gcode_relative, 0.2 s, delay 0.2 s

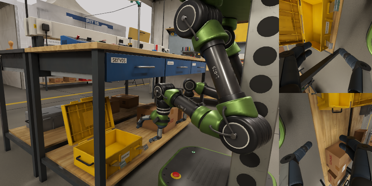R 307 -165 257, 64 0 -77, 77 0 64, 72, tips 0 -45 146, 12 44 147, -12 44 147. L 308 165 257, 65 0 -76, -76 0 -65, 73, tips 0 46 146, 12 -44 147, -12 -44 147. Camera -103 817 585, 56 -81 -17, -82 -58 2

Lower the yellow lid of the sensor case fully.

T1 G91 G1 X0.0 Y0.0 Z-18.1 A0.0 B0.0 C0.0 S72.6
T2 G91 G1 X0.0 Y0.0 Z-18.1 A0.0 B0.0 C0.0 S73.3
